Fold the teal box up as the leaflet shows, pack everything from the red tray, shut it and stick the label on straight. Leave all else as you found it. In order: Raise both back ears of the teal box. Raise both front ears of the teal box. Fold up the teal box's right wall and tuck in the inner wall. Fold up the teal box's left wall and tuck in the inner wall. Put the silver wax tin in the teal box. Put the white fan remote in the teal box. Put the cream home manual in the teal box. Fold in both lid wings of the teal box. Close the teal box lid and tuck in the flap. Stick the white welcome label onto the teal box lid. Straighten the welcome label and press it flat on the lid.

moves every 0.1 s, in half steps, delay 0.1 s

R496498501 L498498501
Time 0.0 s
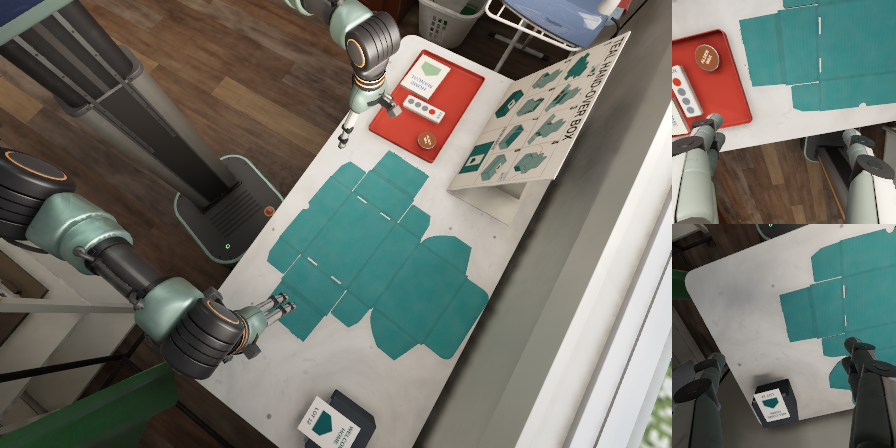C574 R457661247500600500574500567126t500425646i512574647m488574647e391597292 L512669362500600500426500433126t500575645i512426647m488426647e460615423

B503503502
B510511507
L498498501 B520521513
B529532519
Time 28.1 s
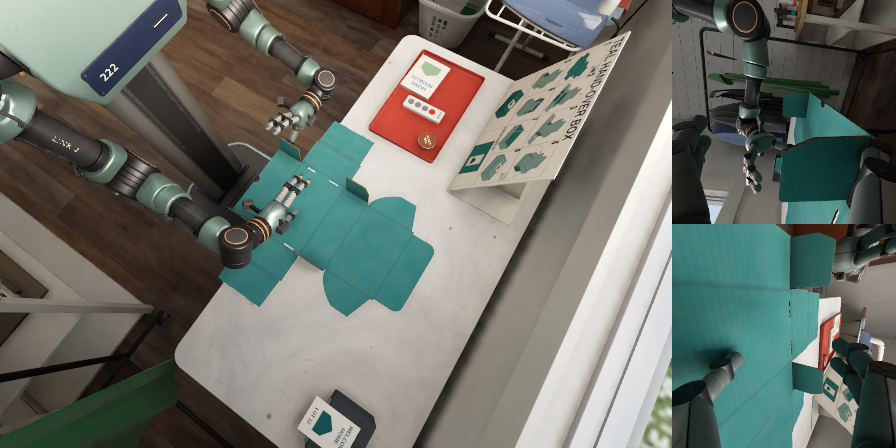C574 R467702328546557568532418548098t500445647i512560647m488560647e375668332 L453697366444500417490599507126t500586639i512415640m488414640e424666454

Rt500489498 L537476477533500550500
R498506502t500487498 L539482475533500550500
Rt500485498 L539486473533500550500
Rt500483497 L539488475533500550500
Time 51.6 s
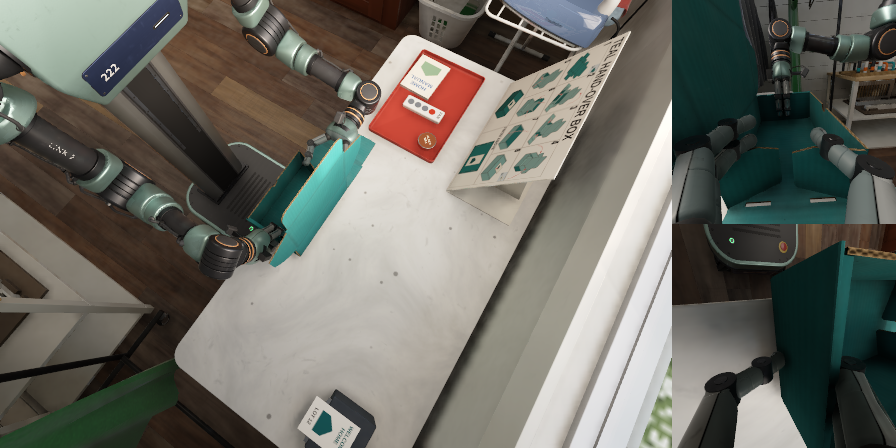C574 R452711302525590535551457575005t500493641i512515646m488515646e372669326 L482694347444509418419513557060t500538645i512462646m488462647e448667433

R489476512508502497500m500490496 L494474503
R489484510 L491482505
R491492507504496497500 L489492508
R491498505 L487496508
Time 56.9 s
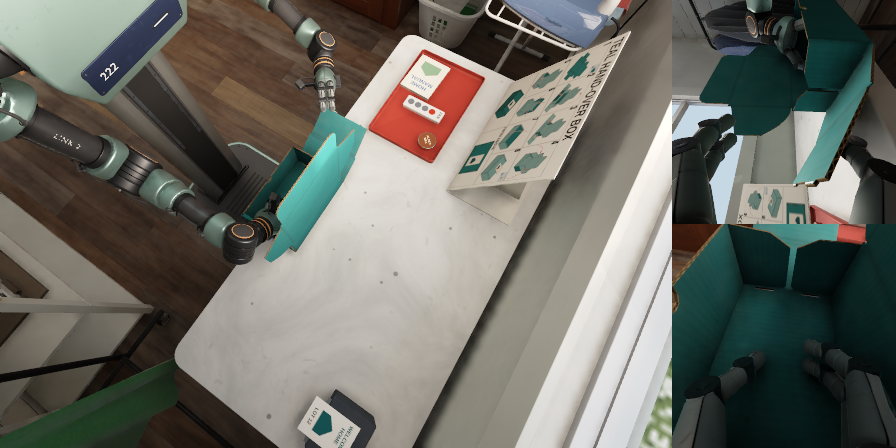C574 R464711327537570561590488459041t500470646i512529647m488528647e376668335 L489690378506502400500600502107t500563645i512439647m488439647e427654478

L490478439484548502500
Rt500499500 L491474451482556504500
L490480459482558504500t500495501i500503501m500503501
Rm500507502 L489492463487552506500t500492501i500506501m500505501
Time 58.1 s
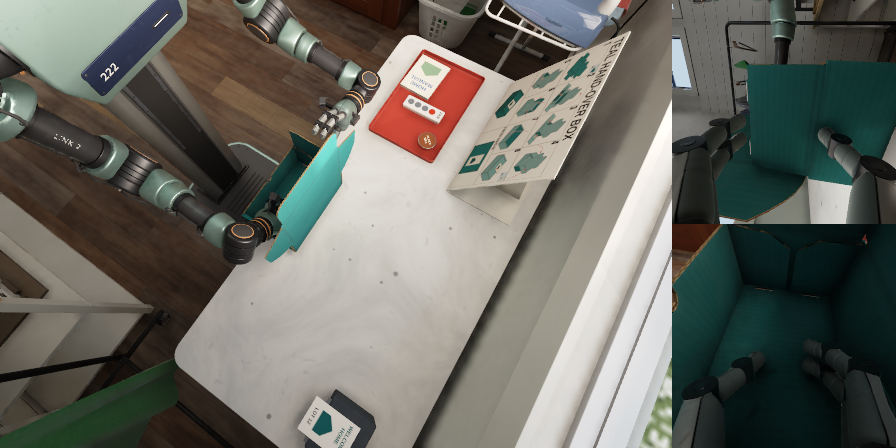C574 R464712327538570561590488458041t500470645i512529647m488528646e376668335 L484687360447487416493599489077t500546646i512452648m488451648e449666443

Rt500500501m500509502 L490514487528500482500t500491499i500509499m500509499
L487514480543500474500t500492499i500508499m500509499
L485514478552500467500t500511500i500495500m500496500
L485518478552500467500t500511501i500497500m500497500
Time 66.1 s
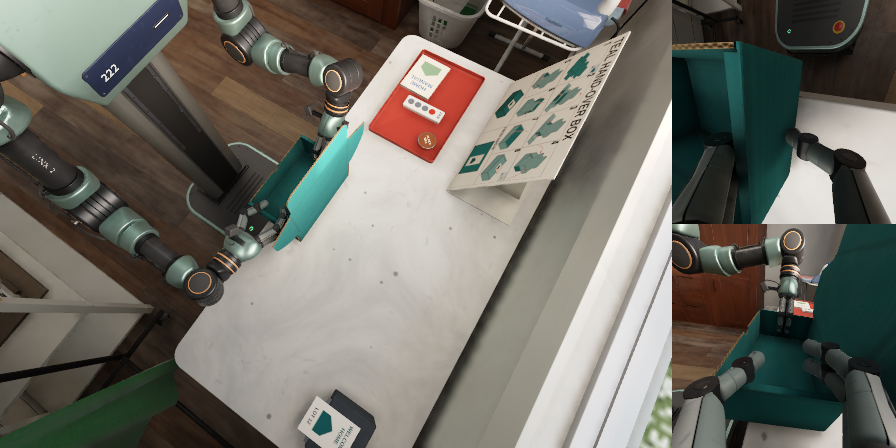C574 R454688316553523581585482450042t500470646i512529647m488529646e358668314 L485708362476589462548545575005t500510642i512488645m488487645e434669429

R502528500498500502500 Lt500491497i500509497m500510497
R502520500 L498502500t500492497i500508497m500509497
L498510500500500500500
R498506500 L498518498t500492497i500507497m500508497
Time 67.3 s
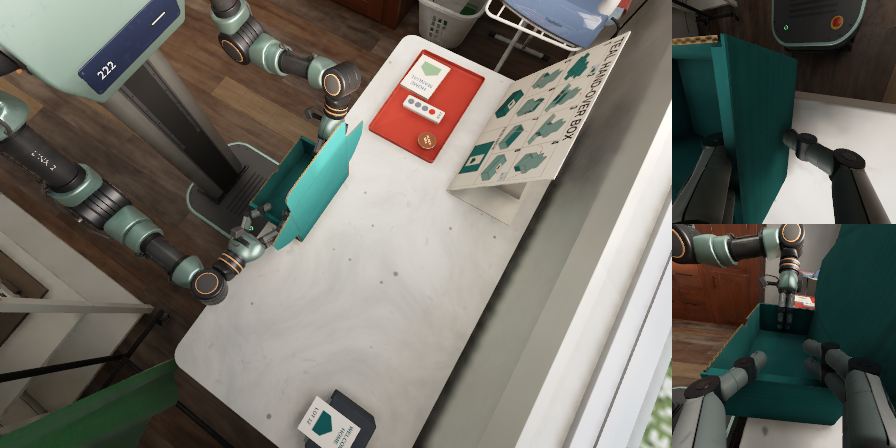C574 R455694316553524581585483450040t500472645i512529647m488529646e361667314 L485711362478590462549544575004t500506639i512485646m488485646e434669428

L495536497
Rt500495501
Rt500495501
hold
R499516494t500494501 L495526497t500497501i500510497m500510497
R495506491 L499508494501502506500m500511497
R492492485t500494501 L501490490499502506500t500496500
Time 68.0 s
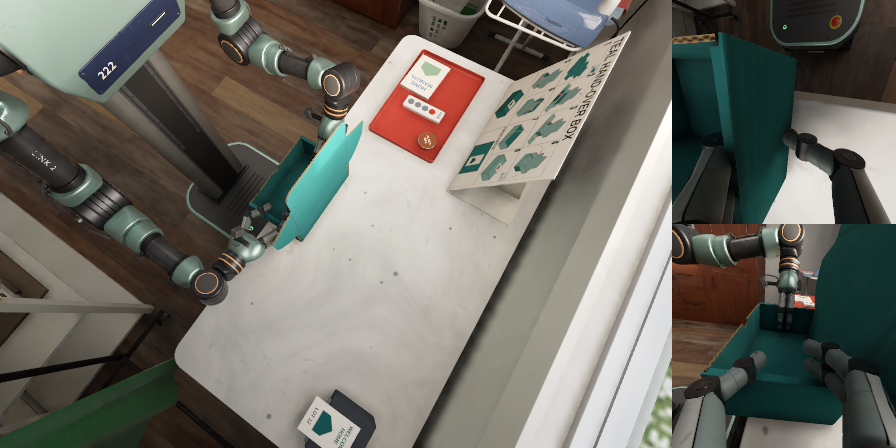C574 R455694316553524581585484450041t500471645i512529647m488529646e361668314 L485711362478590463549543576004t500506640i512485646m488485646e433669428

R487480482 L503474490497502505500
R477466479492502501500t500507500i500495500m500492500 L520468487
R463458481481506511500t500512500m500490501 L550478485
R453454478474512518500t500508499i500495500m500495500 L578490481t500493498i500508497m500509496
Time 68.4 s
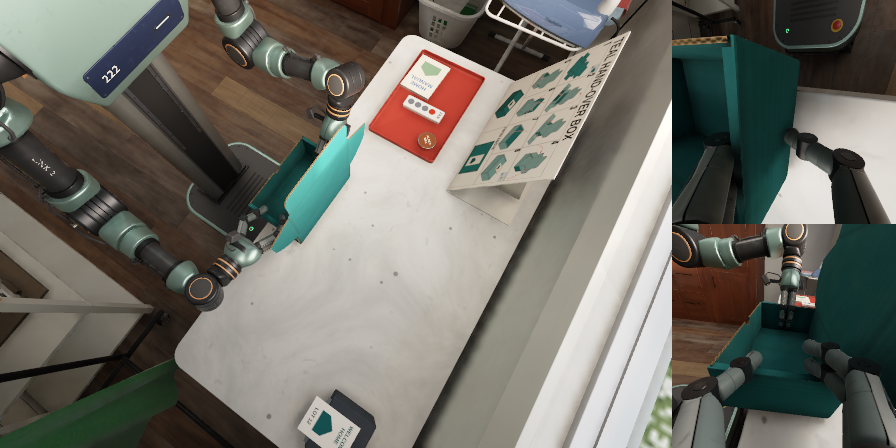C574 R453690312553527580585483449042t500468646i512528647m488528646e357667311 L487708360476590463549544575005t500508642i512487646m488486646e436669426

R452454476471514522500t500506500i500495500m500495500 L594496479
R455452478471514522500t500504499i500498499m500497499 L598498477
R457450482471514522500t500509497i500494498m500493498 L597500475498500500500
R458444490471514522500t500503499i500498499m500498499 L596498475
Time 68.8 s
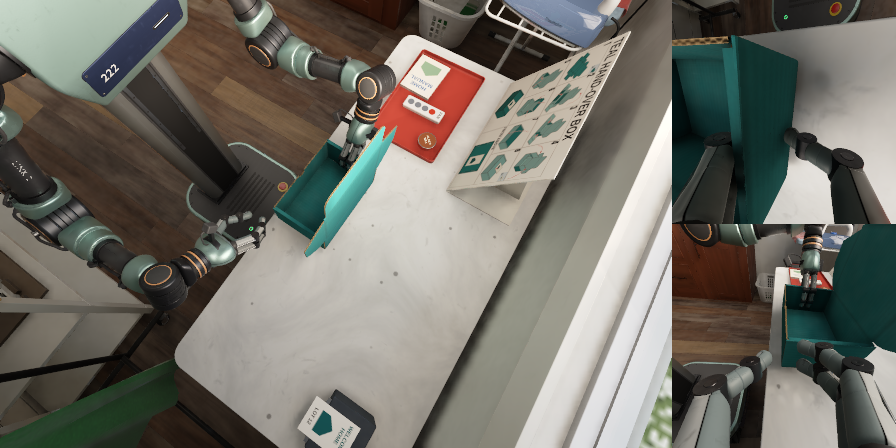C574 R443681307554550567582485445025t500479646i512522647m488520647e341662304 L506706355475589463549545575005t500508642i512486646m488486647e454664421

R459440495471514522500t500505498i500495499m500496499 L597498475
R466444499472514520500t500496501i500500501m500502501 L592498479
R472452502476512519500 L584498481
R478460503482508515500t500496502 L574500482
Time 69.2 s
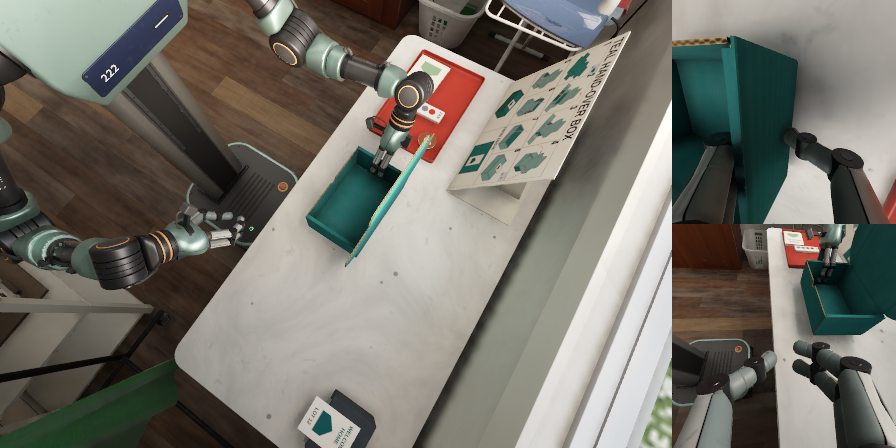C574 R435670304551571549578486440017t500483644i512518645m488517646e332654293 L526706350474589462549545574005t500508642i512486646m488486647e472654412

R484470502487506512500 L555500487
R488482500491504507500 L531498494t500495498i500506498m500506498
R492490501494502503500 L512498498t500499499i500501499m500501499
L502498502t500501500i500499500m500499500
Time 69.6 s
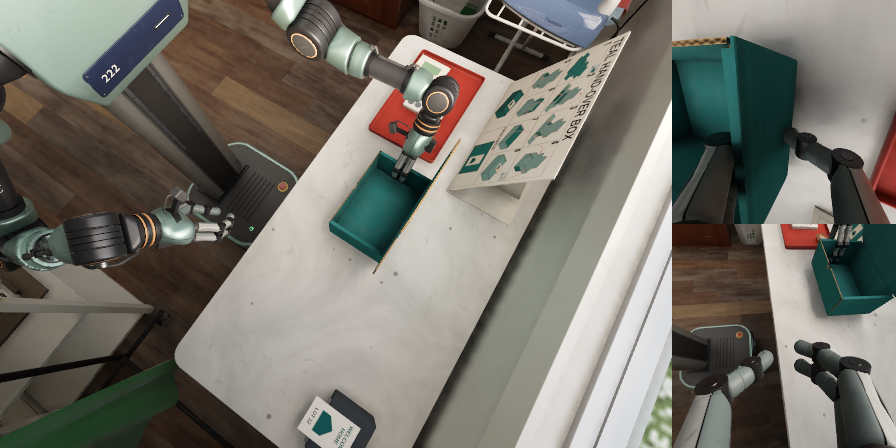C574 R432664304546580538576486437023t500479646i512519646m488519646e334652290 L538706346475589462549545574005t500508642i512486647m488486647e483642405

Lt500503501i500498500m500498500
Lt500503501i500497500m500497500
Lt500505500i500495499m500495499
Lt500508501
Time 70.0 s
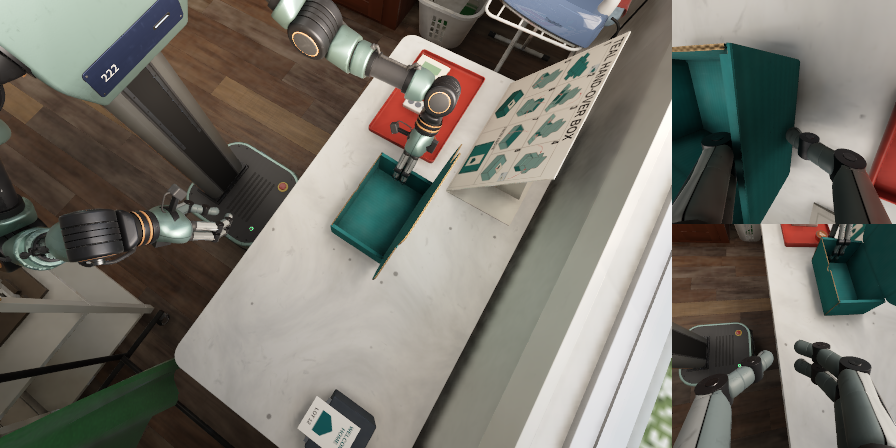C574 R431663304546581537576485437023t500479646i512519646m488519646e334652290 L539706346475589462549545574011t500511643i512483647m488483647e484641405

Lt500508502i500497500m500498500
Lt500506502
hold
Lt500502501
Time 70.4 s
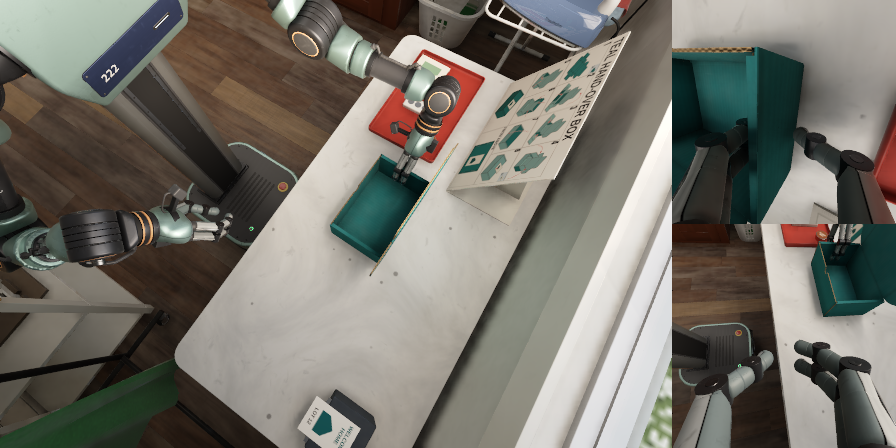C574 R431663304546581537576486437023t500479646i512519646m488519646e334652290 L539706346475589462549545574024t500520645i512479646m488480647e484641405

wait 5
L498498502
hold
hold
L501472504
L501442504t500504500i500496500m500496500
L499418506t500513500i500488500m500487500
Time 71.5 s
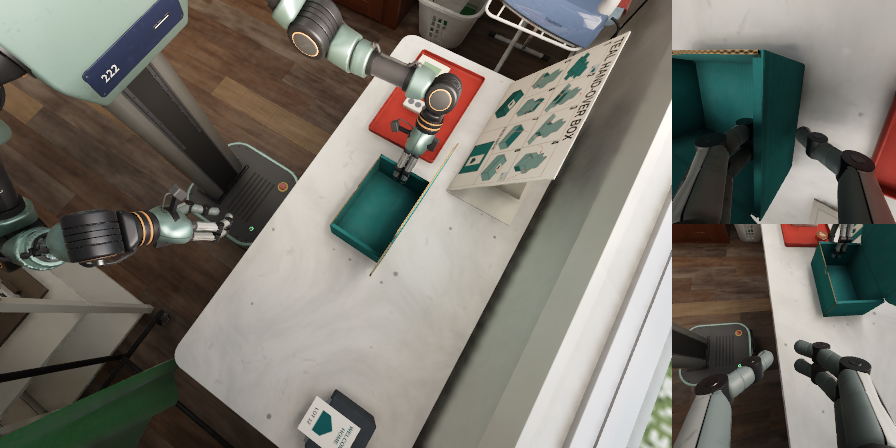C574 R431664304546581537576486437023t500479646i512519646m488519646e334652290 L539703347475589462549545574025t500522645i512479646m488480647e484641406

L498414514t500520500i500480500m500480500
L505414540506498497500t500517500m500483500
L512424571509496495500
L520462606517494492500
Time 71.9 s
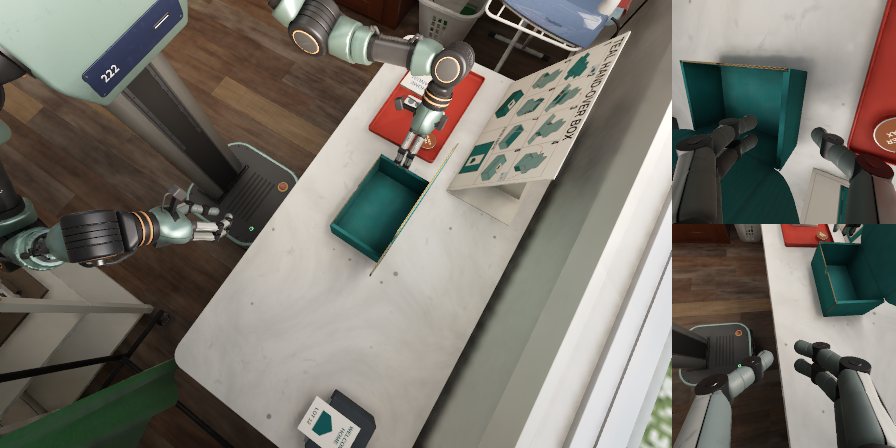C574 R431664304546581537576486437023t500479646i512519646m488519646e334652290 L540685352477591464549542576063t500541646i512461647m488461647e483643409

L527502627523492489500
L533522639525488489500
L533524639524488487500
L533522639526490486500
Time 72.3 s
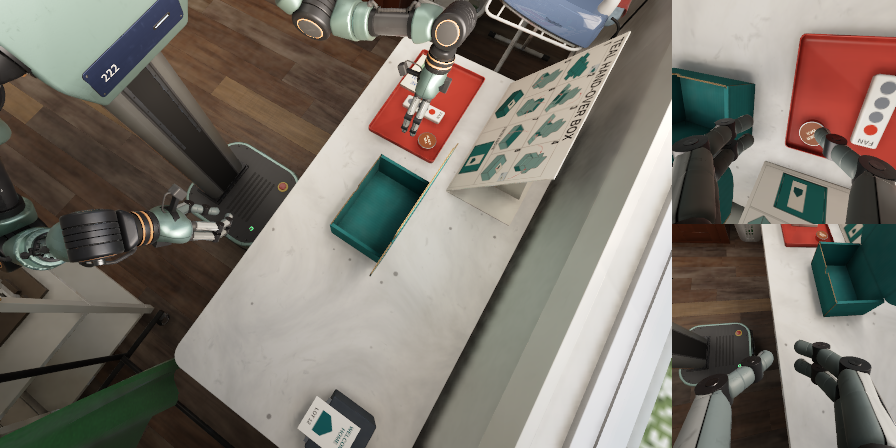C574 R431664304546581537576486437023t500479646i512519646m488519646e334652290 L546686379487596477546526585067t500543646i512459647m488459647e484646424

L530522631526490486500
L528518615523490489500
L523516594517492490500
L515510567513496492500
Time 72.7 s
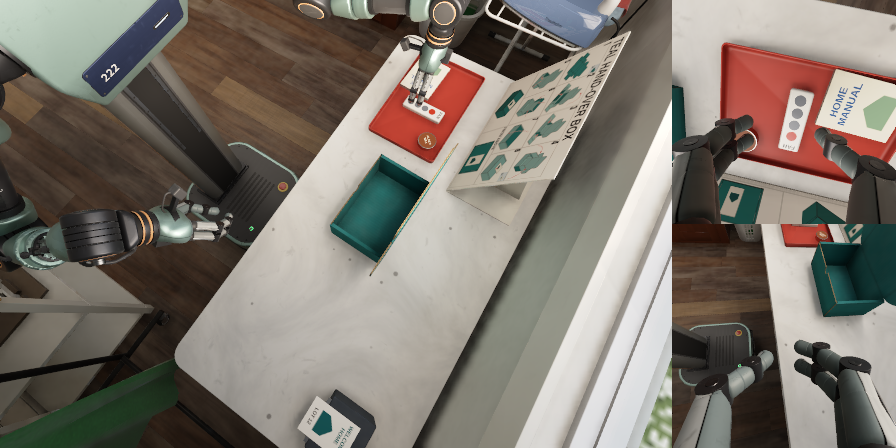C574 R431664304546581537576486437023t500479646i512519646m488519646e334652290 L553690405497600494541507591067t500543646i512459647m488459647e483646439

L508506541509498495500
L505500522
hold
hold
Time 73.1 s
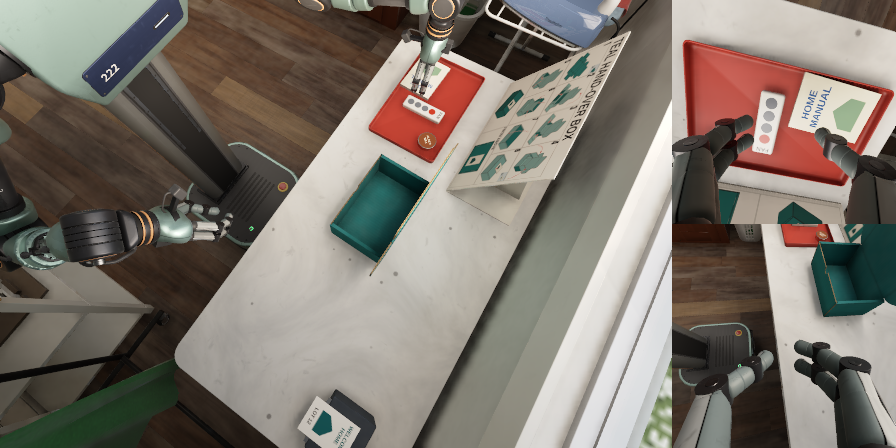C574 R431664304546581537576486437023t500479646i512519646m488519646e334652290 L555692413500600499540501592067t500543646i512459647m488459647e483646444

hold
hold
hold
L496498499
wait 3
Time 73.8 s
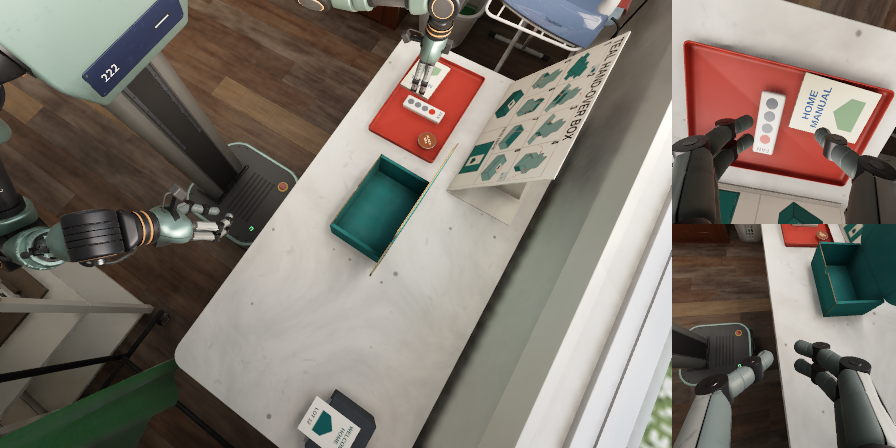C574 R431664304546581537576486437023t500479646i512519646m488519646e334652290 L555692413500600499540501592067t500543646i512459647m488459647e483646444

B501500495
B503500481
B505500462
B507501449
B508501444
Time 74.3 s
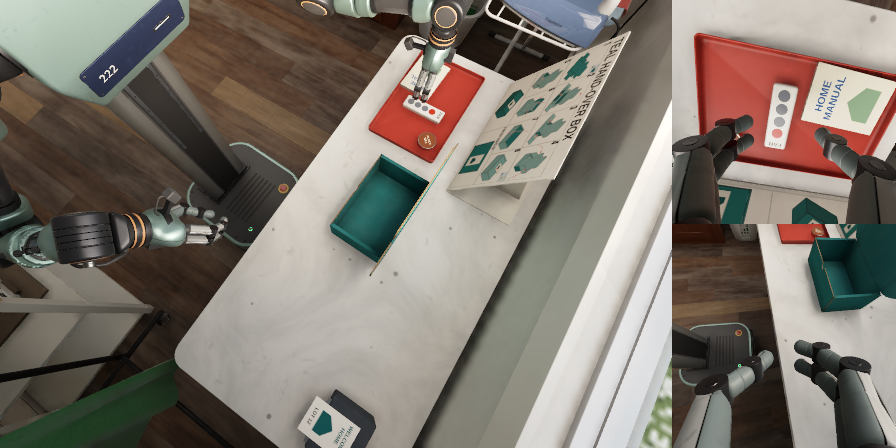C574 R428663301548581534573485433023t500479646i512519646m488519646e330653292 L557692403500600499545501589067t500543646i512459647m488459647e486646438

B508501451
B505500466
B502500484
hold
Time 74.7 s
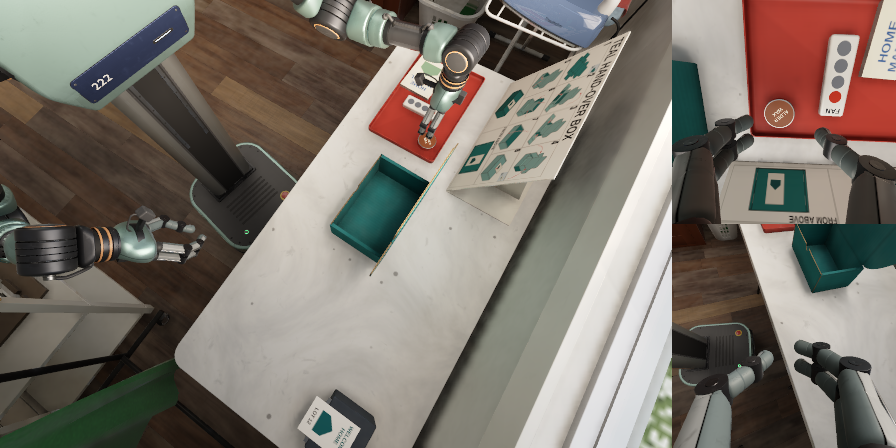C574 R418664293552581528563486424023t500479646i512519646m488519646e319652298 L560692376499600499557501582067t500543646i512459647m488459647e494646421

hold
hold
hold
hold
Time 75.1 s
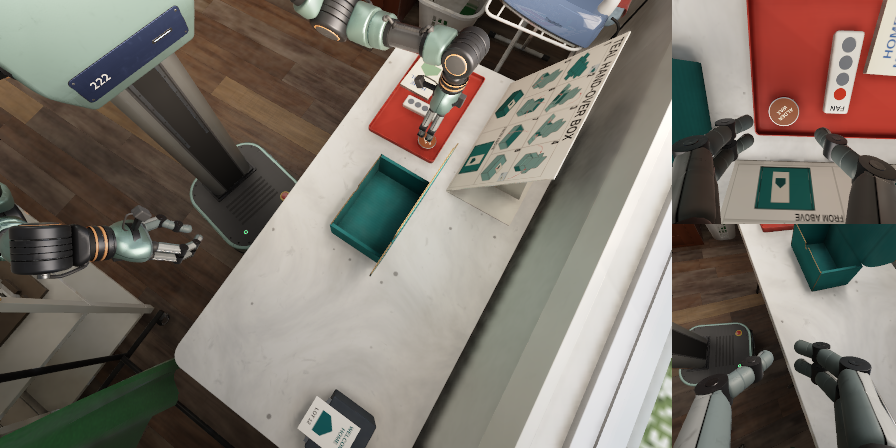C574 R417663294552581527562485423023t500479646i512519646m488519646e318652299 L559692376499600499557501582067t500543646i512459647m488459647e495646421

hold
hold
L498510501500522500500
L498522501500544500500t500494500i500505500m500505500
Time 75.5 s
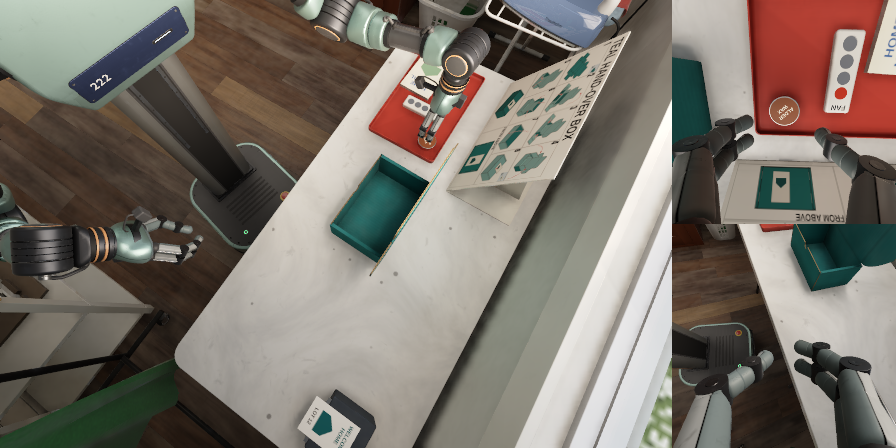C574 R417664294552581527562486423023t500479646i512519646m488519646e319652299 L559692376499600499557501582067t500543646i512459647m488459647e495646421

L498526501500554500500t500497500i500503500m500503500
L498526501500556500500t500492499i500506499m500506499
L497526499500556500500t500501500i500499500m500500499
L497528499500554500500t500502500i500499500m500499500
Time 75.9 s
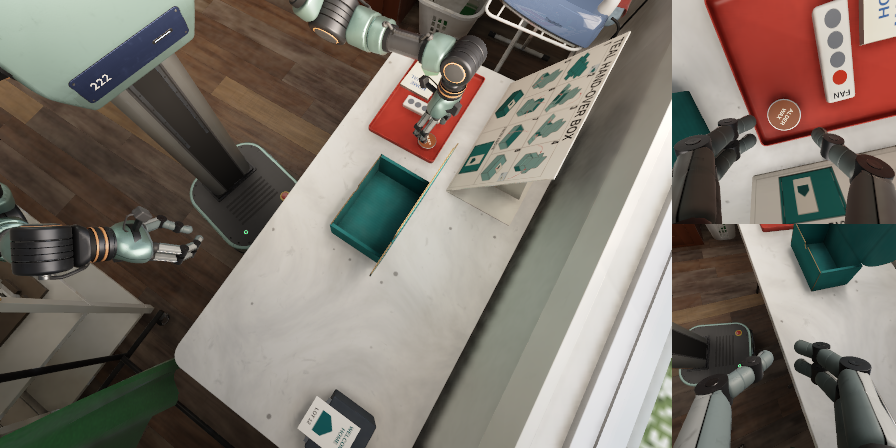C574 R417664294552581527562486423023t500479646i512519646m488519646e319652299 L559697376499600499582501557059t500538645i512462646m488462647e494647420

L498532501500550500500t500503500
L498536501500544500500
L498538501500526500500
L498536501
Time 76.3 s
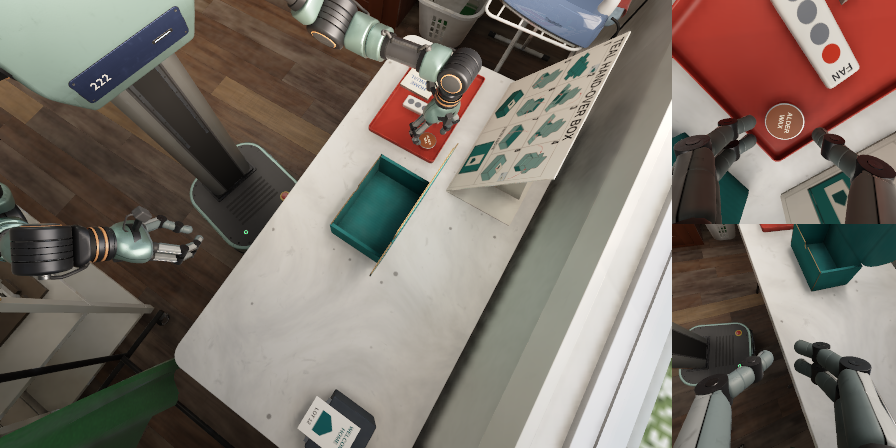C574 R417664294552581527562486423023t500479646i512519646m488519646e319652299 L559704375498600500597502524061t500540645i512462646m488461646e493648418

L497532503
L499524503t500496500i500504500m500504500
L498512501t500488500i500512500m500512500
Lt500488500m500512500
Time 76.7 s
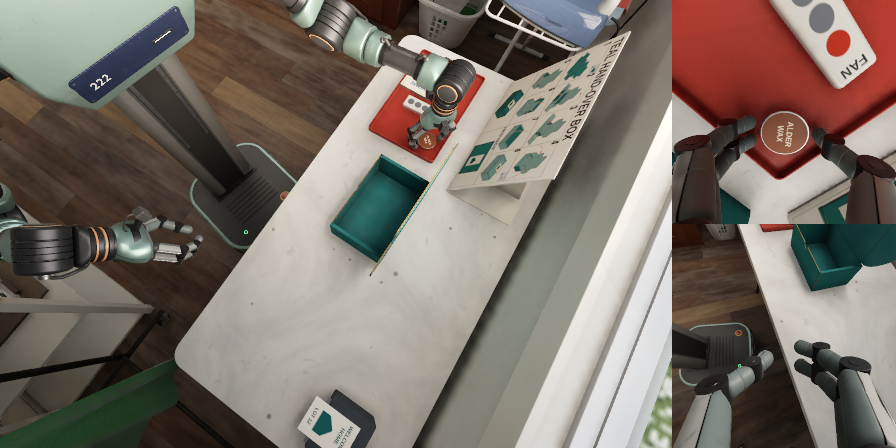C574 R417664294552581527562486423023t500479646i512519646m488519646e319652299 L559711376498600500598502520060t500539645i512462646m488462647e492649416

Lt500494499i500504499m500504499
Lt500487497i500508498m500507498
Lt500479494i500514497m500513497
Lt500479494i500516497m500515497
Lt500478494i500518496m500517496
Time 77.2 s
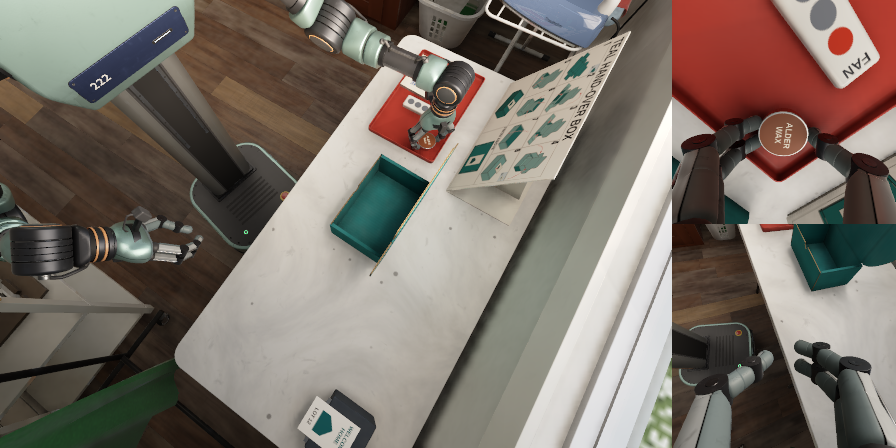C574 R417664294552581527562486423023t500479646i512519646m488519646e319652299 L559712375498600500598502520046t500532645i512469646m488469646e491649416

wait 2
L498474501
L498444501
L494410494499500498500
L481394481
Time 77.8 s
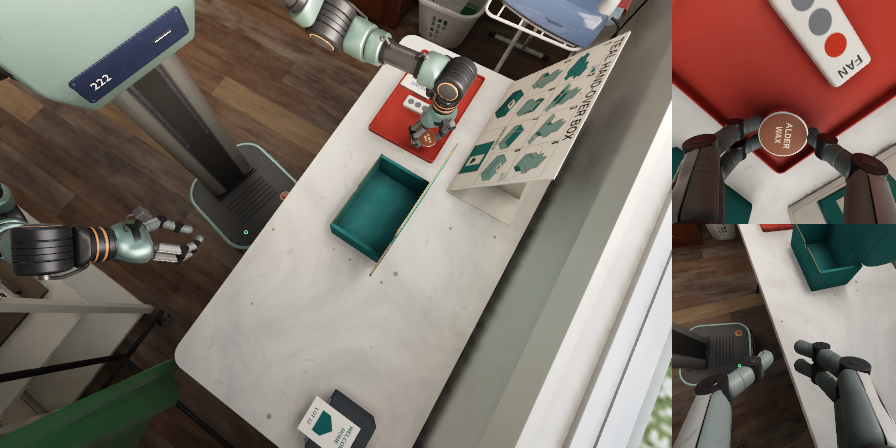C574 R417664293552581527562486423023t500479646i512519646m488519646e319652299 L559707375498600500598502520046t500532645i512469646m488469646e492649417

L455402448
L430426419
L412452399495498498500
L407466390490498495500
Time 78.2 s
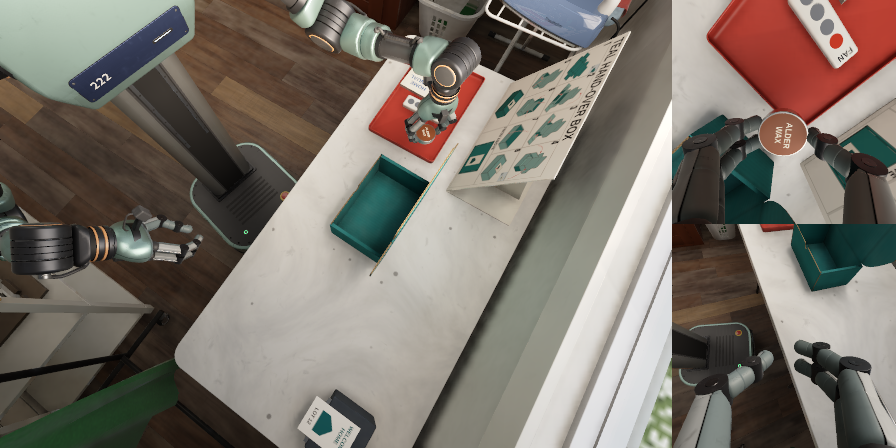C574 R417663294552581527563485423023t500479646i512519646m488519646e319652299 L551688366499600500598501520046t500532645i512469646m488469646e491649414

L411480389487498494500
L414490386489498493500
L419498382495500498500
L426502384505500502500
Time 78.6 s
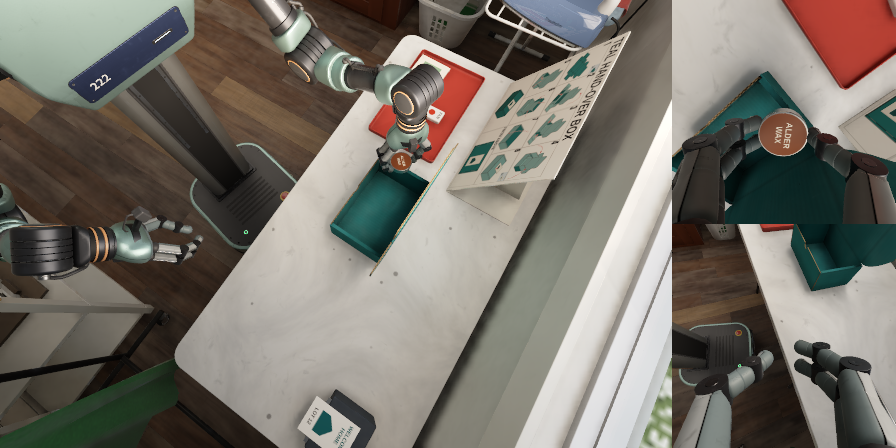C574 R417664294552581527562485423023t500479646i512519646m488519646e319652299 L532683342504600492598498522046t500532645i512469646m488469646e477656398

L434510396511500507500
L448516418513500506500
L464518445508500504500
L476516468
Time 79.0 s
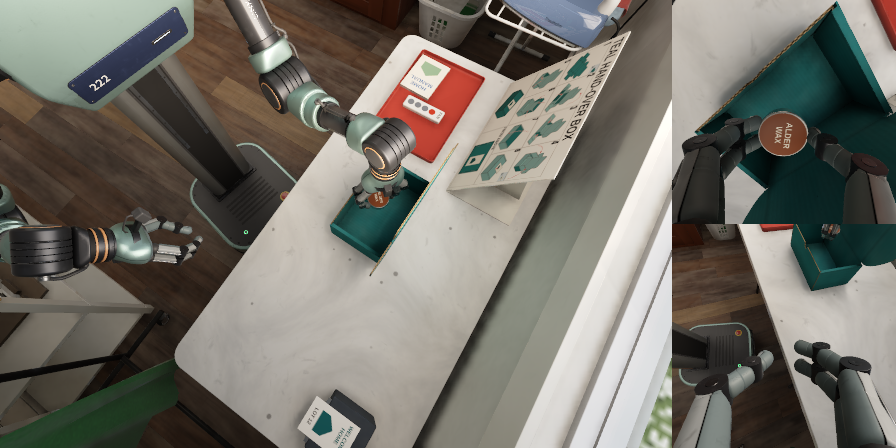C574 R417664293552581527562486423023t500479646i512519646m488519646e319653299 L518686320501600499598500522046t500532645i512469646m488469646e466652377

L490510489
L497504499
hold
hold
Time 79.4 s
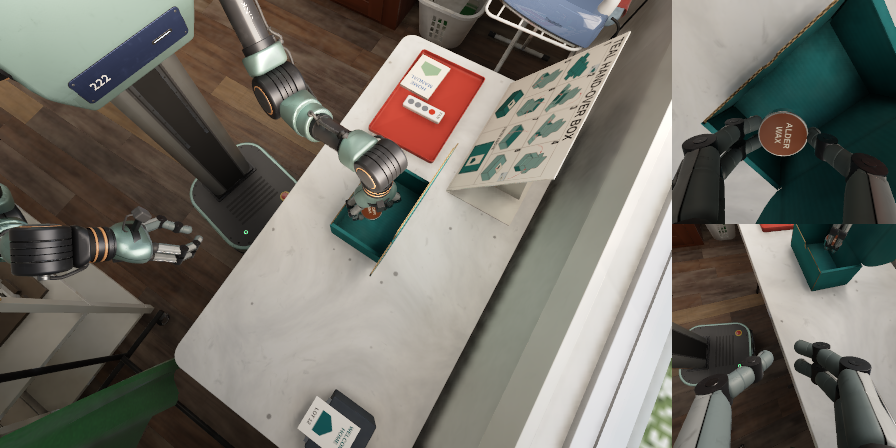C574 R417664293552581527562485423023t500479646i512519646m488519646e318652299 L515688315500600500598500522046t500532645i512469646m488469646e464651373

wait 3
L501498504
L502498506
hold
hold
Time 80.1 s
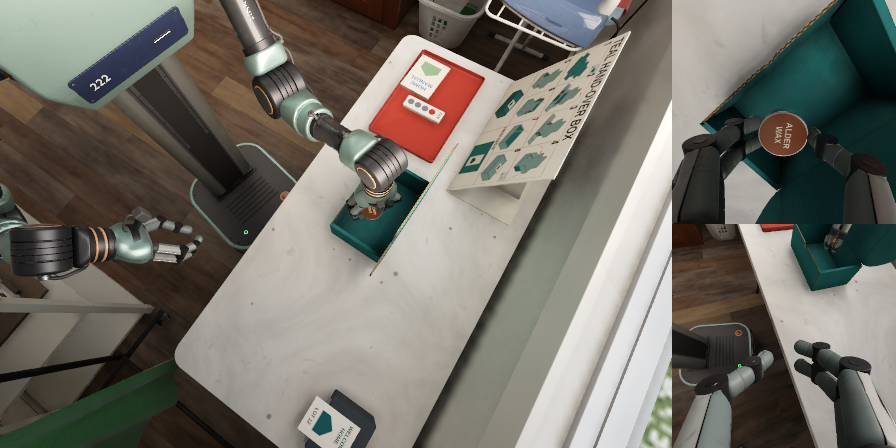C574 R417664293552581527562486423023t500479646i512519646m488519646e318652299 L516688315500600500598500522046t500532645i512469646m488469646e464651373

hold
L504522499
L509550495
L507574495
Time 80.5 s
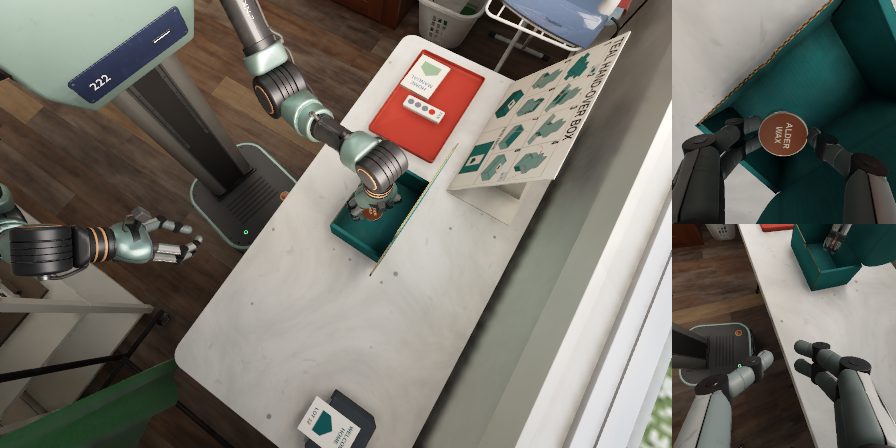C574 R417664293552581527562485423023t500479646i512519646m488519646e318652299 L516692315500600500598500522046t500532645i512469646m488469646e464651374

L504578499
L501570502
L499550503
L499534503500500500500
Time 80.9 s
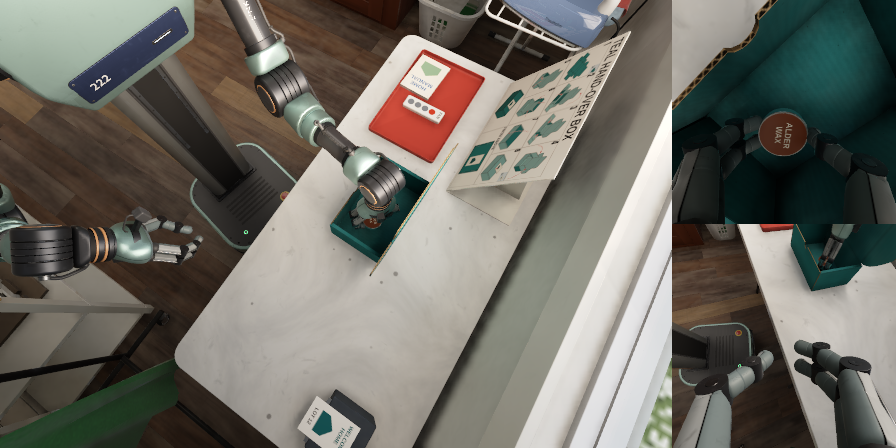C574 R417664293552581527562486423023t500479646i512519646m488519646e319652299 L517707314500600500598500522046t500532645i512469646m488469646e465652375

L499526503t500483496i500514497m500512498
L501512502t500494499i500505499m500504499
Lt500501500i500499500m500499500
Lt500502500i500498500m500498500
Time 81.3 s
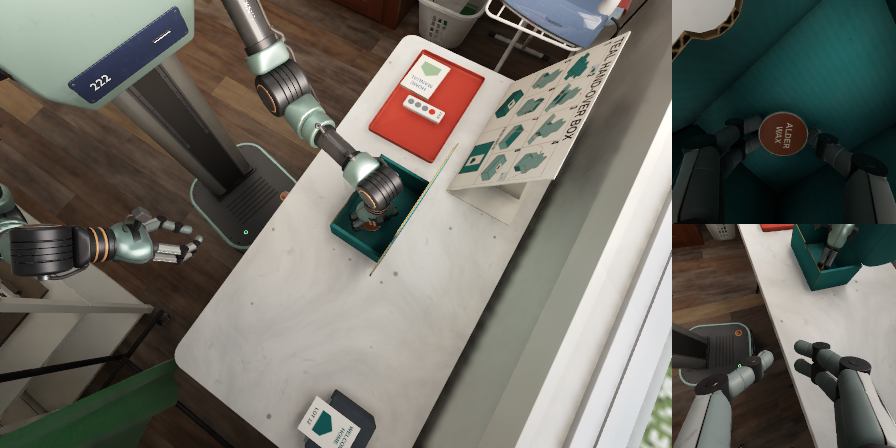C574 R417664293552581527562486423023t500479646i512519646m488519646e318652299 L517712314500600500598500522047t500533645i512468646m488469646e465652375

Lt500503500i500497500m500497500
Lt500503500i500497500m500497500
hold
Li500498500m500498500
Lm500498500
hold
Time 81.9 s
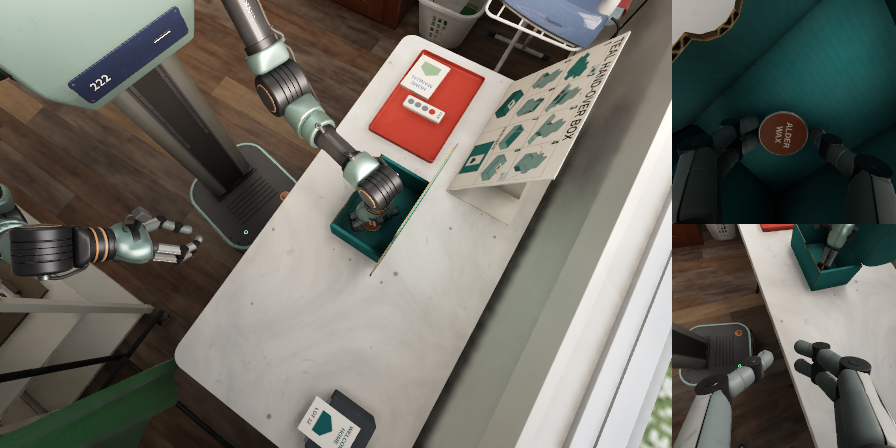C574 R417664293552581527562486423023t500479646i512519646m488519646e318652299 L517712315500600500598500522056t500537645i512464646m488464646e465652375

hold
L499470503
L499442503t500501500i500499500m500499500
L501418502
L502406506
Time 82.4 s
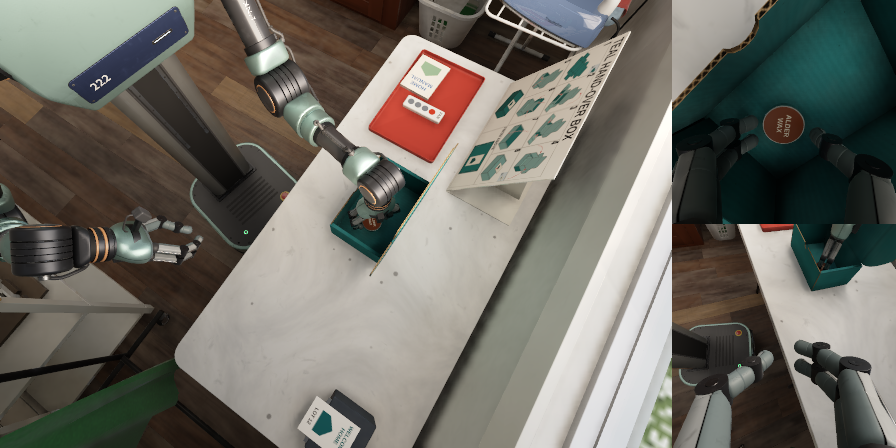C574 R417664293552581527562486423023t500479646i512519646m488519646e319652299 L517704315500600500598500522057t500537645i512464646m488464646e465652375

L512402530500498500500
L526410563497494499500
L541442600489482493500
L552476626484470491500
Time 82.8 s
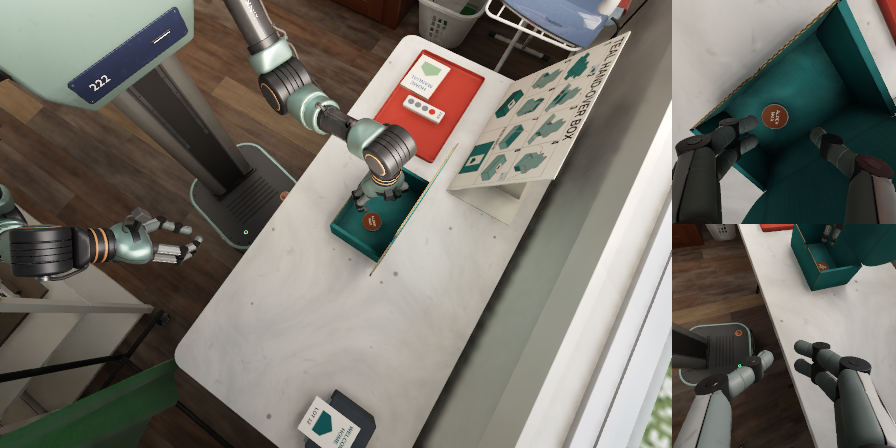C574 R417664293552581527562486423023t500479646i512519646m488519646e319652299 L521685323502600498597499525057t500538645i512463646m488463646e467652377

L556492637487466494500
L558494637496466499500
L559498634504466505500
L562502629508466510500
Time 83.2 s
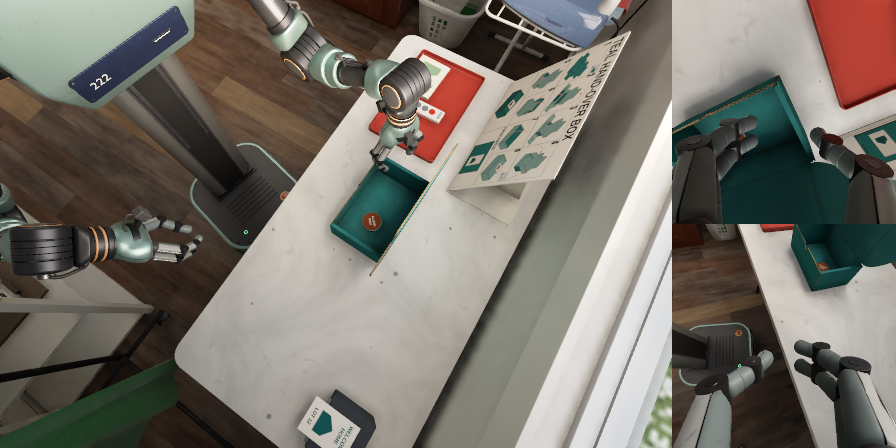C574 R417663294552581527563485423023t500479646i512519646m488519646e318652299 L533683351507599492588498548057t500538645i512463646m488463646e477658404

L565510628508464512500
L569518626508464512500
L570526624505466509500
L568526616501468502500
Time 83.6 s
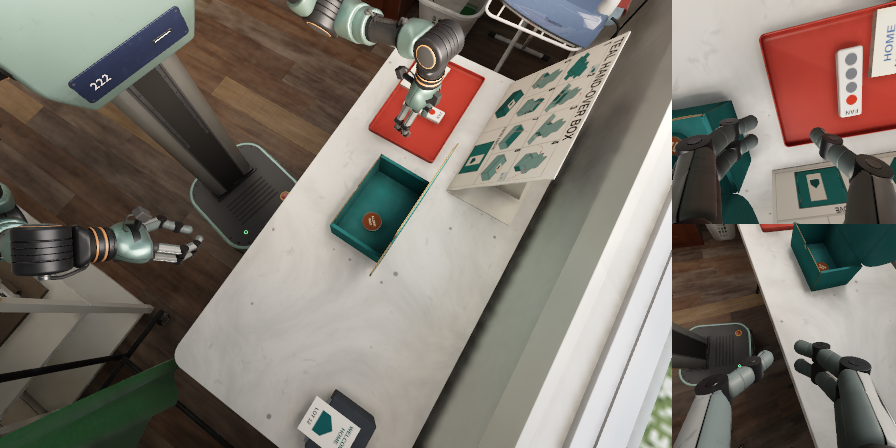C574 R417664294552581527562486423023t500479646i512519646m488519646e319652299 L547686378499600499572501569057t500538645i512463646m488463646e490650428

L559522602500472500500
L549518587500476500500
L533512558500482500500
L522508539501488497500
